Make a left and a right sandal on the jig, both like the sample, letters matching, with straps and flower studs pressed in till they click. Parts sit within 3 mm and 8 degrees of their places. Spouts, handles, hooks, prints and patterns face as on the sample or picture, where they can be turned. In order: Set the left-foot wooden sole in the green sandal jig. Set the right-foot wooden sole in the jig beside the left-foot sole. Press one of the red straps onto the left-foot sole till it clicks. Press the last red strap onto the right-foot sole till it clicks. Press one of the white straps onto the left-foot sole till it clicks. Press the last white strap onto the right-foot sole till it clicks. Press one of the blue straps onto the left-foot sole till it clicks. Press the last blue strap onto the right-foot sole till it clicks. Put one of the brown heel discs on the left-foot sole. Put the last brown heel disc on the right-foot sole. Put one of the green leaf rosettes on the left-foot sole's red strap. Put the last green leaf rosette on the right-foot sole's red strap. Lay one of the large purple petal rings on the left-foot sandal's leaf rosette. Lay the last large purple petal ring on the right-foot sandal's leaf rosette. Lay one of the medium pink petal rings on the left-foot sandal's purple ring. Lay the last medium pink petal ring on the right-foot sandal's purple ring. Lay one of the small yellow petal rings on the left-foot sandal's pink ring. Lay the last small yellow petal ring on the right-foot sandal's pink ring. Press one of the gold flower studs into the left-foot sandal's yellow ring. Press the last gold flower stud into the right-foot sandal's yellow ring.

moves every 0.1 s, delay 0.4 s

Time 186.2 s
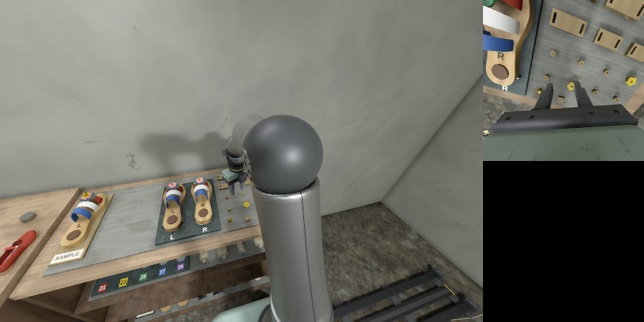C537 R498634367500600500577500564041e513530290

hold
hold
hold
hold
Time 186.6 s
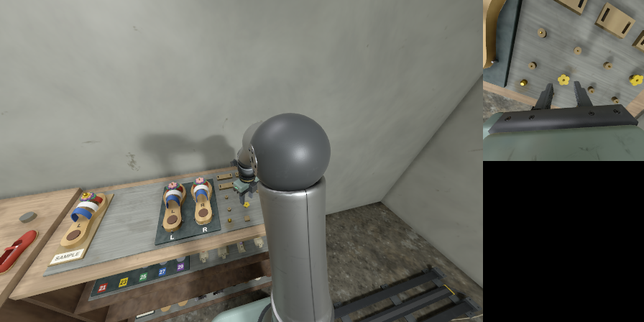C537 R506644364500600500572500569041e515531292

R500504500
R500509500500499500500
R500512500
R500513500
R500512500
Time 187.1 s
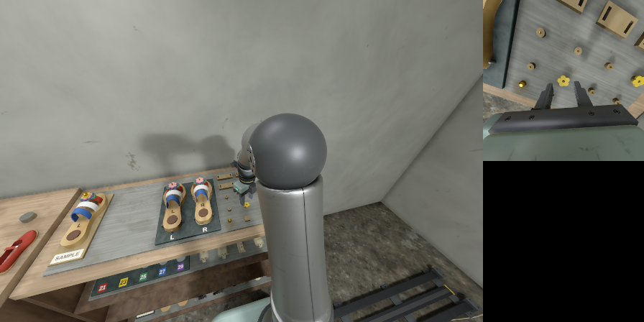C537 R505644364500600500572500569041e514531292

R500508500
R500504500
hold
hold
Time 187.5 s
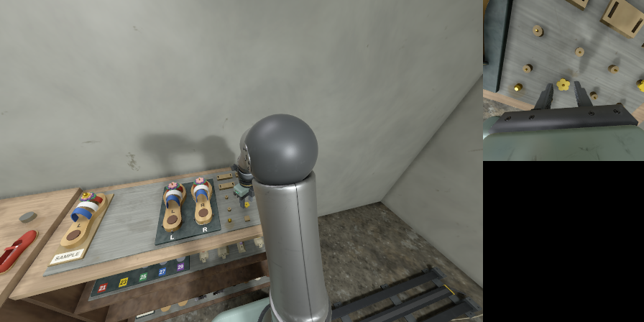C537 R506650364500600500572500570041e513532295

R500500500500500500469
hold
hold
hold
hold
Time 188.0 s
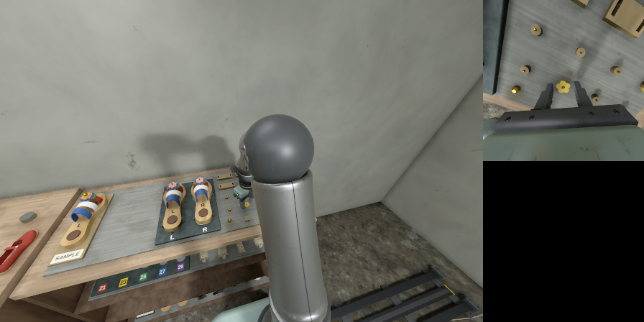C537 R506651364500600500572500570041e512533297

hold
R500492500
R500482500
R500469500
R499460500
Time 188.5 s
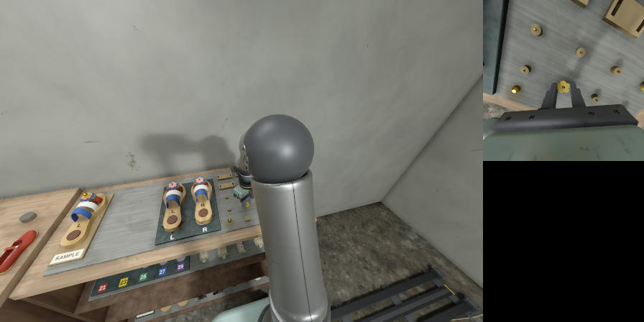C537 R506651364500600500572500570025e512533297

R493457501500501500500
R485460502500503500500
R471469505500505500500
R458479507500507500500e485503502
